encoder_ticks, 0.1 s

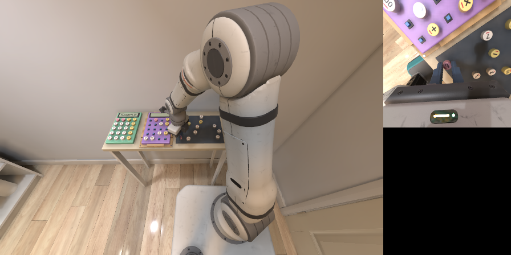R joints -34 18 127 0 35 -29, 398 226 40, 1 1 -100, 89 -46 0, 19. Torso joints 404. Camera -2 152 628, 62 2 -79, 3 -100 0
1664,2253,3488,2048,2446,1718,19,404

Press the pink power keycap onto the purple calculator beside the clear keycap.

1644,2259,3419,2048,2507,1754,9,404
